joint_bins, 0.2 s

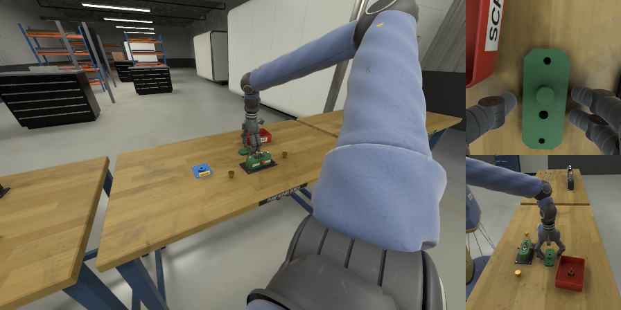R joints -15 125 -4 101 -61 28 -48, 606 -730 23, 0 -1 -100, -94 35 -1, 63, tips 0 -43 176, 15 42 178, -15 42 178. Torso joints 536. Camera 116 -74 475, 59 -62 -52, -73 -69 0

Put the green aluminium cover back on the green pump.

128 128 128 128 128 127 128 106 128 128 128 128 128 128 128 128 128 128
